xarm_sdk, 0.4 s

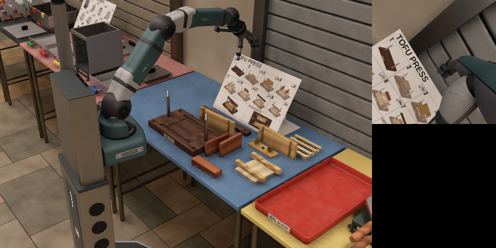R 751 132 1160, 9 -14 -99, 92 38 3, 96, tips 16 -22 117, 21 116 118, 4 116 119. Base. Camera -455 -1475 1965, 42 75 -51, 87 -49 -1
arm.set_servo_cartesian([751.5, 131.6, 1160.4, 178.3, 9.6, 112.0])
arm.set_gripper_position(850)
arm.move_thumb(15.6, -21.6, 117.2)
arm.move_index(21.2, 115.8, 118.1)
arm.move_middle(4.1, 115.9, 119.3)
base.move(0.0, 0.0, 0.0)

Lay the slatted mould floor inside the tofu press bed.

arm.set_servo_cartesian([786.8, 37.4, 1147.3, 178.4, 13.1, 108.3])
arm.move_thumb(15.5, -22.0, 117.1)
arm.move_index(21.1, 115.3, 118.0)
arm.move_middle(4.5, 116.1, 119.3)
base.move(0.1, 0.0, 0.0)
